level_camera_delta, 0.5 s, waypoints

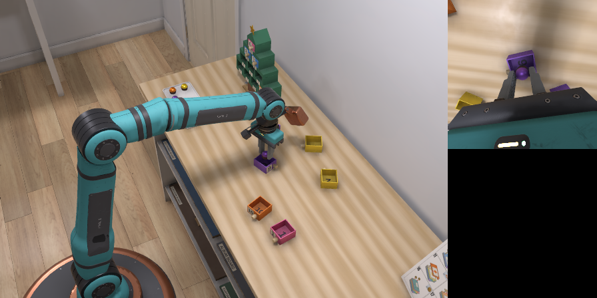R 109 1256 1209, 0 100 0, -69 0 72, 29. Base. Camera 1322, -2 71 70, 100 3 0

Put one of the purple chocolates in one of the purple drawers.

R499530499500500500497 B500500500
